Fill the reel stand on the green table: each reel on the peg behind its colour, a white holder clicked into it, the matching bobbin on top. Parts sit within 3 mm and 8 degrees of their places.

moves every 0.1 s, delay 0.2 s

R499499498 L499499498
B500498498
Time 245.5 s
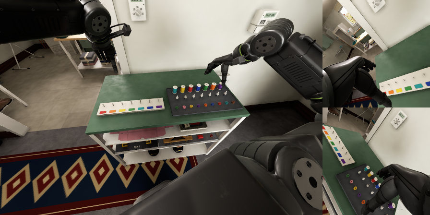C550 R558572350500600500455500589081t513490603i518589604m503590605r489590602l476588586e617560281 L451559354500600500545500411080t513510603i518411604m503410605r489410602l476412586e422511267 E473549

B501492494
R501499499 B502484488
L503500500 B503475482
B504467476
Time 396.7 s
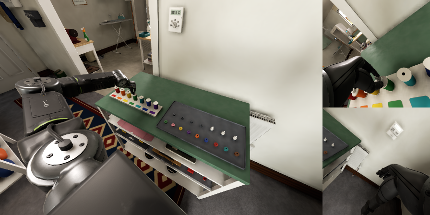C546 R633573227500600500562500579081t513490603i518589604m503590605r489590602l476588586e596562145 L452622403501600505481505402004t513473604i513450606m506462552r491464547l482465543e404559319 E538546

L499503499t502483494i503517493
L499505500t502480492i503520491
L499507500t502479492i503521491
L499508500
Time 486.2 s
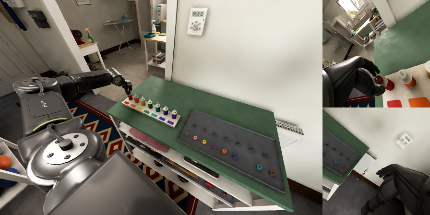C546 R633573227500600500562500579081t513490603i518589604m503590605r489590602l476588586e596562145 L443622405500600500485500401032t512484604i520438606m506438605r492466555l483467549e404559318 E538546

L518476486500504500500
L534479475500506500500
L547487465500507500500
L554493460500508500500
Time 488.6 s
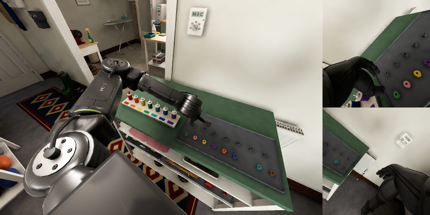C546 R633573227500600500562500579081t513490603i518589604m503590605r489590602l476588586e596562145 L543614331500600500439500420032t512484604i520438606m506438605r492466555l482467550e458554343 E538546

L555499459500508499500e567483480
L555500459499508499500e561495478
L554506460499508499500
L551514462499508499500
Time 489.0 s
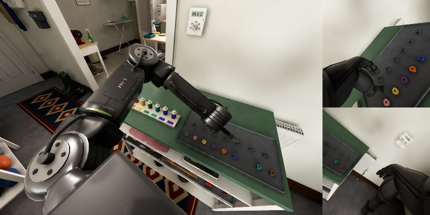C546 R633573227500600500562500579081t513490603i518589604m503590605r489590602l476588586e595562145 L563614317499600501432500426032t512484604i520438606m506438605r492466555l482467550e483544338 E538546

L535531473500508499500
L518544486500507499500
L503546496500506499500
L498538500500505499500
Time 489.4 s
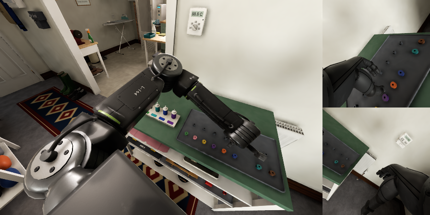C546 R632573227500600500562500579081t513490603i518589604m503590605r489590602l476588586e595562145 L579621305499600500426499433032t512484604i520438606m506438605r492466555l482467550e501548330 E538546

L497523501
hold
hold
hold
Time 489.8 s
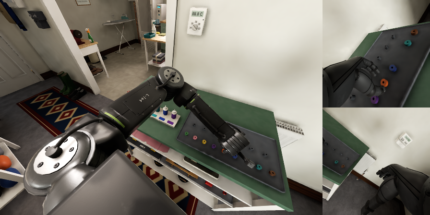C546 R632573227500600500562500579081t513490603i518589604m503590605r489590602l476588586e595562145 L579633304500600500422500437032t512484604i520438606m506438605r492466555l482467550e504557329 E538546

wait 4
L498500500
hold
hold
L498506500
L498512500
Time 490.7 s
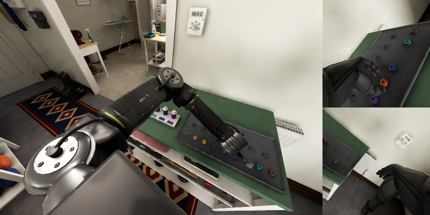C546 R632573227500600500562500579081t513490603i518589604m503590605r489590602l476588586e595562145 L579633305500600500422500437032t512484604i520438606m506438605r492466555l482467550e503558329 E538546

L498516500
L499514500
L499509500
hold
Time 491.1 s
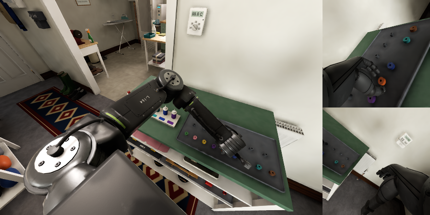C546 R632573227500600500562500579081t513490603i518589604m503590605r489590602l476588586e595562145 L579637305500600500422500437032t512484604i520438606m506438605r492466555l482467550e503560329 E538546

hold
hold
Lt500497500i500504500m500503500
Lt500495500i500506500m500505500
Lt500495500i500506500
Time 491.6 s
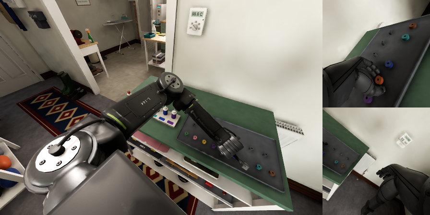C546 R632573227500600500562500579081t513490603i518589604m503590605r489590602l476588586e595562145 L579639305500600500422500437032t512484604i520438606m506438605r492466555l482467550e504562329 E538546

Lt500495500i500506500m500505500
Lt500496500i500506500m500505500
Lt500496500i500506500m500505500
Lt500496500i500506500m500505500
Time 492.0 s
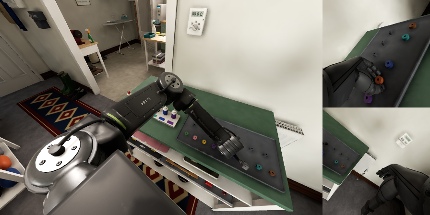C546 R632573227500600500562500579081t513490603i518589604m503590605r489590602l476588586e595562145 L579639305500600500422500437021t512478604i520445606m506443605r492466555l482467550e504562329 E538546

Lt500501500i500507500m500505500
Lt500497499i499503499m500501499
Lt501491497i499503498m500502498r500500499l500500499
L498498500t502485496i499503498m499502498r500500497l500500498
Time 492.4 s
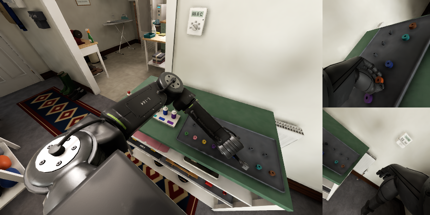C546 R632573227500600500562500579081t513490603i518589604m503590605r489590602l476588586e595562145 L579639305500600500422500437014t512477605i521451606m506448606r492466555l482467550e504562329 E538546

L499489500500499500500t502487497m499503499l501500498
L499477500500497500500t501490497i499505498m500505498l501500498
Re500500499 L499460500500496500500t501491498i498506498r500500498l501500498e498475502
L497448501500494500500r500500498e495466503
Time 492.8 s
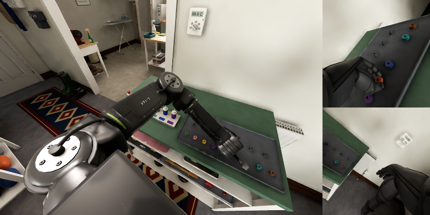C546 R632573227500600500562500579081t513490603i518589604m503590605r489590602l476588586e595562145 L579638305500600500422500437012t513474604i520450606m505447605r492466553l482467548e503562329 E538546

L489445507500493500500i499506498r500500498l500500498e488463506
L478450515500493500500e479456508
L463466526500492500500r499500498l500500498e466464514
L451481534500492500500e455474518
